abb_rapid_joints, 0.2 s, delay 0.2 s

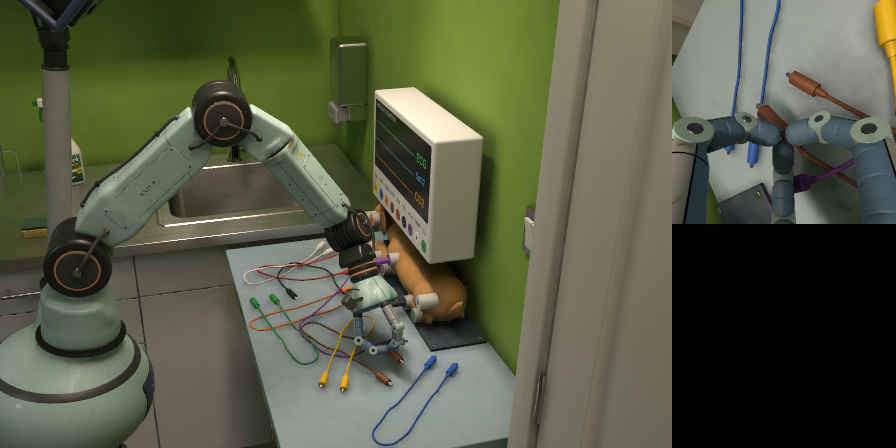R joints 2 34 102 -62 40 -59, 533 -164 43, 18 -58 -79, -25 75 -61, 6, tips 0 -12 131, 10 5 132, -10 5 132. Torso joints 282. Camera 130 -1302 887, 23 88 -43, 97 -25 -1
MoveAbsJ [2.0,34.4,102.4,-62.3,40.2,-59.1], vmax, fine, tool0;
g_MoveTo 6.2;
Set_thumb [0.0,-11.8,130.8];
Set_index [9.6,5.0,131.9];
Set_middle [-9.5,4.8,132.1];
Set_torso [281.6];

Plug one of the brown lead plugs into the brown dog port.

MoveAbsJ [-2.0,30.0,106.5,-66.9,40.4,-59.4], vmax, fine, tool0;
g_MoveTo 0.0;
Set_thumb [0.0,-7.9,127.8];
Set_index [1.6,-0.1,125.9];
Set_middle [-0.5,0.7,125.1];
